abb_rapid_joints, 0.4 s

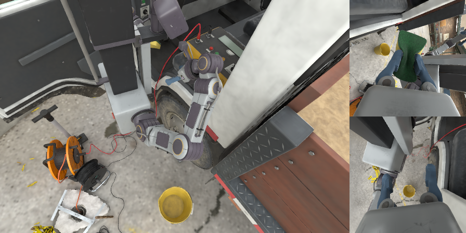R joints 159 49 75 94 -12 -102 141, 185 -135 1431, -32 56 -77, 86 50 0, 72. L joints 128 114 108 134 59 -64 147, 220 266 1258, 33 -87 -37, -44 -49 75, 21. Torso joints 545. Base. Camera -57 -555 1988, 26 40 -88, 91 -40 9
T_ROB_R: MoveAbsJ [159.1,49.1,75.0,93.8,-12.0,-101.7,141.0], vmax, fine, tool0;
T_ROB_R: g_MoveTo 72.0;
T_ROB_L: MoveAbsJ [128.0,113.8,107.7,133.7,59.3,-64.0,146.8], vmax, fine, tool0;
T_ROB_L: g_MoveTo 21.0;
Set_torso [545.0];
Set_base [0.0,0.0,0.0];

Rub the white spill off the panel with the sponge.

T_ROB_R: MoveAbsJ [159.0,49.0,75.1,93.6,-12.0,-101.8,141.0], vmax, fine, tool0;
T_ROB_L: MoveAbsJ [128.1,113.8,107.7,133.7,59.2,-64.0,146.8], vmax, fine, tool0;
T_ROB_L: g_MoveTo 16.8;
Set_base [6.1,-26.0,-12.4];
